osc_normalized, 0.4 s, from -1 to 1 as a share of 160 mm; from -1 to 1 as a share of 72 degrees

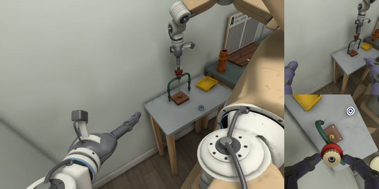R 458 -220 264, 0 0 -100, -57 82 0, 39, tips 0 -28 146, 0 28 146. L 309 330 479, 60 -69 -40, -75 -66 1, 126, tips 0 75 146, 0 -74 147. Base. Camera 29 421 779, 59 -46 -66, -73 -66 -19

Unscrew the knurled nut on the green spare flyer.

[0.003, -0.001, -0.001, 0.003, 0.002, 0.004, 0.57, 0.000, 0.020, 0.000, 0.000, -0.028, 0.000, 0.000, 0.000, 0.000, 0.000, 0.000, 0.000, -1.00, 0.000, 0.000, 0.000, 0.000, 0.000, 0.000, 0.000, 0.000, 0.000]
